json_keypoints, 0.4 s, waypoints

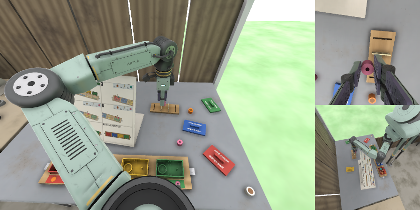R 666 -113 104, 0 0 -100, 98 -21 0, 23. Base. Camera 235 -14 523, 69 -12 -72, -17 -98 0
{"arm": {"points": [665.1, -113.8, 224.3, 644.6, -109.1, 104.3, 686.5, -117.9, 104.4]}, "base": [0.0, 0.0, 0.000]}

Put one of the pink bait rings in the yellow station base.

{"arm": {"points": [661.1, -118.7, 224.5, 642.2, -114.8, 104.5, 680.4, -122.8, 104.5]}, "base": [-0.2, 0.0, 0.000]}
